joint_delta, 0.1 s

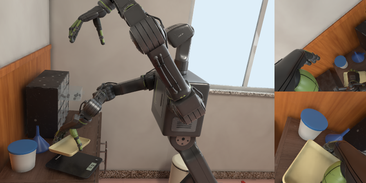R joints 68 12 -82 96 33 -98 104, 500 16 106, 1 12 -99, 91 -42 -4, 96, tips 15 -21 119, 21 111 121, 4 108 124, -13 108 121, -28 104 102. L joints 142 15 -86 75 -78 101 -118, 426 22 586, 0 0 -100, -100 0 0, 96, tips 15 12 123, 21 -106 124, 4 -106 125, -13 -107 122, -28 -104 102. Torso joints 440. Camera 359 994 686, -15 -95 -29, -99 12 10

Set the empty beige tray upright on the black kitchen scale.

R476469466453465510497500t497516504i500486504m501493501r501489503
